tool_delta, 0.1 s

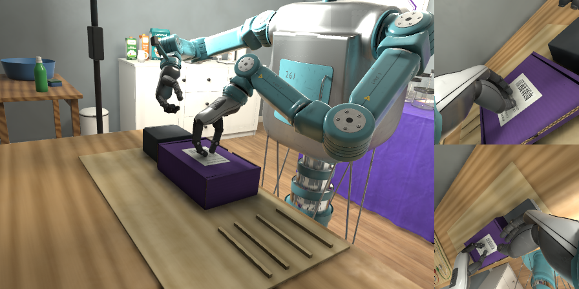R -100 202 898, 54 27 -80, -46 89 -1, 14, tips 15 33 124, 24 61 125, 6 62 125. L -3 286 754, 0 100 0, 82 0 58, 12, tips 15 -33 124, 21 -60 125, 4 -60 125. Base. Camera 383, 3 34 94, 100 -8 0

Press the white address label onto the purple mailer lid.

R500500500t500500500i500500500m500500500 L523500489500500500501t500500500i500500501m500499501 B500500500
